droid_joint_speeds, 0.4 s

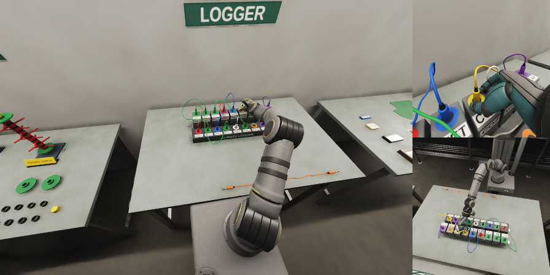R joints 35 52 18 74 15 1 26, 696 -201 965, 58 40 -71, 56 -83 0, 15, tips 13 20 104, 13 58 105, 6 37 61. Torso joints 577. Base. Camera 16 146 1545, 63 -10 -77, -16 -99 0

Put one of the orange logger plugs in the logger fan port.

[0.31, -0.26, 0.21, 0.25, -0.05, 0.07, -0.07, 0.82, 0.000, 0.000, 0.000, 0.000, 0.000, 0.000, 0.000, 0.000, 0.002, 0.000, 0.000, 0.000, 0.000]
